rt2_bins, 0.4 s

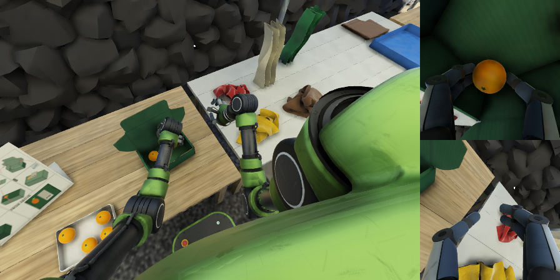R 556 -306 1020, 83 -3 -55, 43 -60 68, 34, tips 0 -26 146, 12 25 146, -12 25 147. L 591 -85 835, 12 -25 -96, 57 81 -15, 50, tips 0 33 145, 12 -34 147, -12 -34 147. Base. Head -29 60. Camera 92 -33 1669, 43 -24 -87, -48 -88 0

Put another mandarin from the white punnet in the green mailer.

0 128 128 128 128 128 128 185 128 128 128 128 128 128 128 128 128 128 128 128 128 128 128 138 128 133 128 128 123 128 128 123 128 128 128 128 128 128
